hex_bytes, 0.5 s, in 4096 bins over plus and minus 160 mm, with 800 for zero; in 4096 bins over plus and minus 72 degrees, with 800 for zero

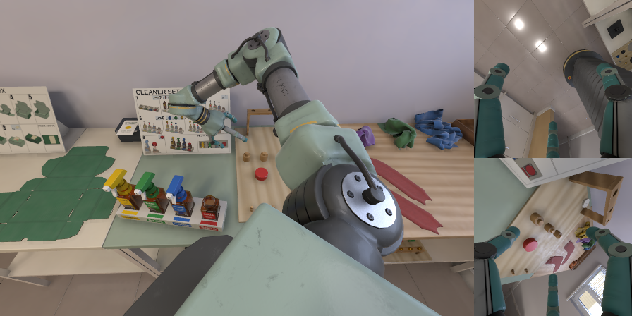R -15 480 565, 63 73 26, 70 -68 21, 116, tips 0 -66 147, 57 33 147, -57 33 147. L -484 308 -246, 0 100 0, 14 0 99, 142, tips 0 82 147, 71 -41 147, -71 -41 147. Base. Head -52 47. Camera 657, 0 74 68, 100 0 0

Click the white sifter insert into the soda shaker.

984B84D9668072634B05D8007568038B786280474F861804800800800800800800000800800800800800800800800800800800800800800
